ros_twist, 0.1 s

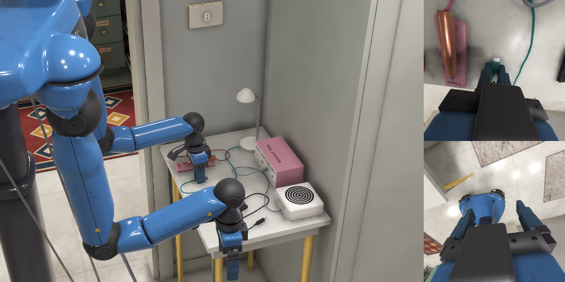R 409 -213 875, 0 0 -100, 0 -100 0, 94. L 421 328 733, 9 1 -100, 15 -99 0, 19. Base. Camera 165 -1335 2037, 15 81 -57, 98 -18 0

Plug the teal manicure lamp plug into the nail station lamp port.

right_twist: {linear: {x: 0.000, y: 0.000, z: 0.000}, angular: {x: 0.00, y: 0.00, z: 0.00}}
right_gripper: {position: 0.094}
left_twist: {linear: {x: 0.000, y: 0.000, z: 0.000}, angular: {x: 0.00, y: 0.00, z: 0.00}}
left_gripper: {position: 0.000}
cmd_vel: {linear: {x: 0.000, y: 0.000}, angular: {z: 0.00}}
